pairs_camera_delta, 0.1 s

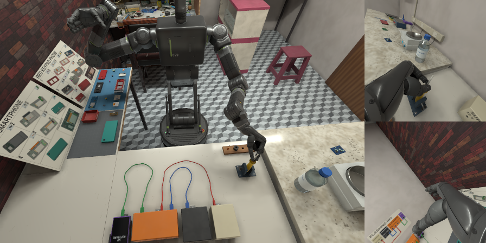R -382 -390 670, 36 81 -47, -90 15 -42, 96, tips 15 -12 123, 21 106 124, 4 106 125, -13 107 122, -28 104 102. L 316 156 720, -11 99 -4, -99 -10 11, 0, tips 15 -37 126, 16 -54 126, 7 -44 67, -10 -42 59, -21 -40 54. Base. Camera 798, -2 -61 -79

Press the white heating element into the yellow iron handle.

R: position x=+0 y=+0 z=+0 rotation rx=-0.1 ry=+0.0 rz=+0.0 | L: position x=+1 y=-1 z=+2 rotation rx=+0.0 ry=+0.7 rz=+0.9 grip=+1 thumb thumb_x=+0 thumb_y=+2 thumb_z=-1 index index_x=+0 index_y=-2 index_z=+0 middle middle_x=+0 middle_y=+0 middle_z=+1 ring ring_x=+0 ring_y=+1 ring_z=+1 little little_x=+0 little_y=+0 little_z=+0 | base forward=+0 left=+0 turn_left=+0.0
